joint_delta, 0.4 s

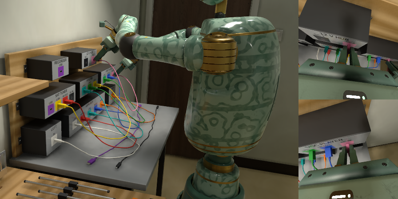R joints 104 71 -112 101 70 -47 -120, 586 -417 186, 66 0 -75, 0 -100 0, 10. L joints 93 -18 -74 60 74 -110 -73, 589 -147 310, 65 0 -76, 0 -100 0, 10. Torso joints 324. Base. Camera 82 1110 531, 19 -94 -29, -97 -22 7

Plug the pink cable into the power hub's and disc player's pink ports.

R500499500497505504489510 L501498500496501499499510 B499500500
